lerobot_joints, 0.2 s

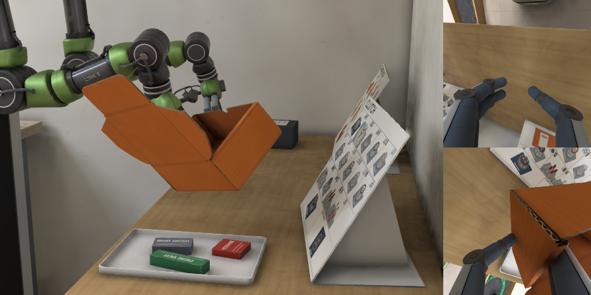R joints 3 2 111 15 -108 42, 547 -245 1040, 55 -22 -80, 54 -64 55, 3, tips 0 -9 143, 12 11 147, -12 12 146. L joints 5 -4 110 -18 -90 -91, 499 237 999, 28 -36 -89, 4 93 -36, 35, tips 0 27 145, 12 -25 147, -12 -26 147. Torso joints 795. Base. Camera 904 -1536 1367, -21 95 -23, 98 22 -1
{"right_j1.pos": 3.1, "right_j2.pos": 1.8, "right_j3.pos": 110.5, "right_j4.pos": 15.1, "right_j5.pos": -107.9, "right_j6.pos": 42.3, "right_grip.pos": 3, "right_thumb_x.pos": 0.0, "right_thumb_y.pos": -8.8, "right_thumb_z.pos": 142.6, "right_index_x.pos": 11.5, "right_index_y.pos": 11.1, "right_index_z.pos": 146.6, "right_middle_x.pos": -11.5, "right_middle_y.pos": 12.1, "right_middle_z.pos": 146.2, "left_j1.pos": 4.9, "left_j2.pos": -3.5, "left_j3.pos": 110.4, "left_j4.pos": -17.5, "left_j5.pos": -90.5, "left_j6.pos": -91.3, "left_grip.pos": 28, "left_thumb_x.pos": 0.0, "left_thumb_y.pos": 26.6, "left_thumb_z.pos": 145.3, "left_index_x.pos": 11.5, "left_index_y.pos": -25.1, "left_index_z.pos": 146.9, "left_middle_x.pos": -11.5, "left_middle_y.pos": -25.6, "left_middle_z.pos": 147.0, "t1.pos": 795.4, "forward.pos": 0.0, "left.pos": 0.0, "turn_left.pos": 0.0}

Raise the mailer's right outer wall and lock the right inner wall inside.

{"right_j1.pos": -2.1, "right_j2.pos": -2.4, "right_j3.pos": 113.7, "right_j4.pos": 7.8, "right_j5.pos": -107.3, "right_j6.pos": 34.1, "right_grip.pos": 0, "right_thumb_x.pos": 0.0, "right_thumb_y.pos": 6.3, "right_thumb_z.pos": 135.5, "right_index_x.pos": 11.5, "right_index_y.pos": -7.8, "right_index_z.pos": 137.6, "right_middle_x.pos": -11.5, "right_middle_y.pos": -5.5, "right_middle_z.pos": 138.2, "left_j1.pos": 4.9, "left_j2.pos": -3.5, "left_j3.pos": 110.4, "left_j4.pos": -17.5, "left_j5.pos": -90.5, "left_j6.pos": -91.3, "left_grip.pos": 27, "left_thumb_x.pos": 0.0, "left_thumb_y.pos": 27.0, "left_thumb_z.pos": 145.7, "left_index_x.pos": 11.5, "left_index_y.pos": -25.1, "left_index_z.pos": 146.8, "left_middle_x.pos": -11.5, "left_middle_y.pos": -25.5, "left_middle_z.pos": 147.4, "t1.pos": 795.4, "forward.pos": 0.0, "left.pos": 0.1, "turn_left.pos": 0.0}
